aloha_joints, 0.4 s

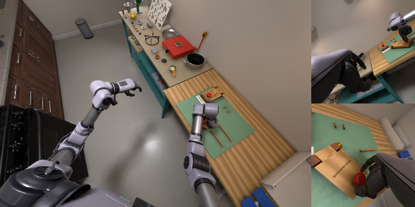R joints 31 -10 57 -31 -93 94, 560 -242 946, -4 24 -97, 0 -97 -24, 30, tips 16 15 124, 23 77 126, 5 44 67, -12 41 60, -27 38 54. L joints 2 34 126 52 -65 -12, 499 275 1147, 28 -20 -94, -77 53 -34, 24, tips 15 -20 125, 23 -73 125, 5 -44 74, -11 -40 66, -27 -38 59. Torso joints 708. Base. Camera 217 24 1720, 40 17 -90, 38 -92 0
[0.034, 0.592, 2.197, 0.908, -1.132, -0.202, 0.25, 0.015, -0.020, 0.125, 0.023, -0.073, 0.125, 0.005, -0.044, 0.074, -0.011, -0.040, 0.066, -0.027, -0.038, 0.059, 0.543, -0.172, 0.993, -0.541, -1.616, 1.646, 0.31, 0.016, 0.015, 0.124, 0.023, 0.077, 0.126, 0.005, 0.044, 0.067, -0.012, 0.041, 0.060, -0.027, 0.038, 0.054, 0.708, 0.000, 0.000, 0.000]

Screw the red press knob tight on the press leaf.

[0.034, 0.592, 2.197, 0.908, -1.133, -0.202, 0.25, 0.015, -0.020, 0.125, 0.023, -0.073, 0.125, 0.005, -0.043, 0.074, -0.011, -0.040, 0.066, -0.027, -0.038, 0.059, 0.543, -0.172, 1.001, -0.541, -1.623, 1.642, 0.34, 0.015, 0.013, 0.124, 0.023, 0.079, 0.126, 0.005, 0.043, 0.074, -0.012, 0.040, 0.065, -0.027, 0.038, 0.059, 0.708, 0.000, 0.000, 0.000]
